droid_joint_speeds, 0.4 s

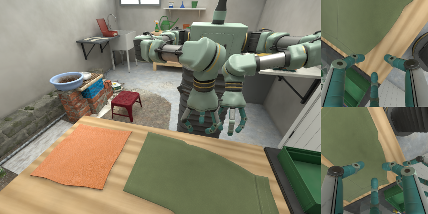R joints 93 15 -86 73 -121 112 87, 573 -40 1016, -2 10 -99, -42 90 10, 45, tips 0 -35 146, 24 14 145, -24 14 145. L joints 101 22 -109 119 -143 97 -56, 501 78 961, 44 9 -90, -54 -77 -34, 53, tips 0 34 147, 30 -17 147, -30 -17 146. Torso joints 378. Base. Camera 977 -88 1358, -80 -19 -57, -23 97 1

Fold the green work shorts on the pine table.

[-0.02, 0.11, -0.06, 0.12, 0.03, -0.04, -0.28, 0.63, 0.000, 0.002, 0.000, 0.001, -0.001, 0.001, -0.001, -0.001, 0.001, -0.11, 0.17, 0.17, -0.21, 0.18, -0.04, 0.14, 0.63, 0.000, 0.000, 0.000, 0.000, 0.000, 0.000, 0.000, 0.000, 0.000, 0.000, 0.000, 0.000, 0.000]
